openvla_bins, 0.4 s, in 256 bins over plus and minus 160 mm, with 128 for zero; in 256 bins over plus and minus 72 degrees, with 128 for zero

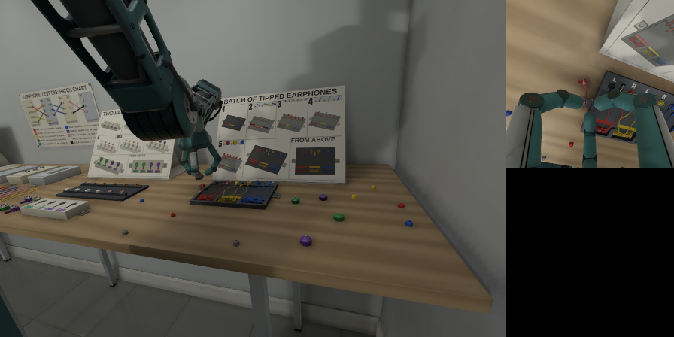R -154 27 688, 12 95 29, 87 4 -49, 20, tips 0 -20 136, 14 8 136, -16 9 136. Base. Camera 255, -10 -95 -30

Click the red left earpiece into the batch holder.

127 128 127 128 128 129 30 128 129 128 128 128 128 128 128 128 128 128 128
